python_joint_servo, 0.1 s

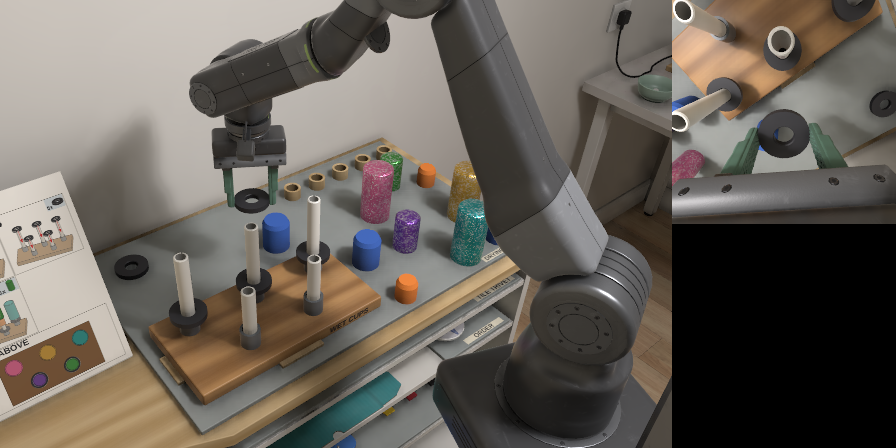R joints -42 43 78 0 59 52, 510 311 169, 1 0 -100, 17 99 0, 56. Torso joints 532. Base. Camera -401 497 839, 74 -27 -62, -32 -95 3
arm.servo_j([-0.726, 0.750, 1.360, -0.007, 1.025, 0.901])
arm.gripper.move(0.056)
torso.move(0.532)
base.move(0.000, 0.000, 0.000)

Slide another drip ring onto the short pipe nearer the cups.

arm.servo_j([-0.753, 0.630, 1.474, -0.005, 1.039, 0.927])
arm.gripper.move(0.046)
